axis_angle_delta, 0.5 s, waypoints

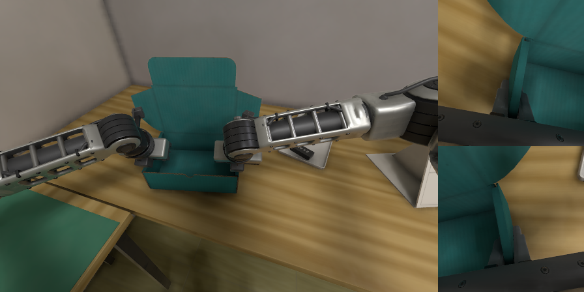R 472 -80 854, 52 -8 -85, -15 -99 1, 9. L 503 148 853, 52 -7 -85, -14 -99 0, 9. Base. Head -4 43. Camera 123 -6 1241, 73 -5 -68, -7 -100 0

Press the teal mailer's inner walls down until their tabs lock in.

right position: 0.0 0.1 0.3; rotation: -0.07 -1.00 0.00 0.5; gripper: 0.7
left position: 0.0 -0.1 0.3; rotation: 0.14 -0.82 -0.56 0.3; gripper: 0.7
base: 0.5 0.0 0.0
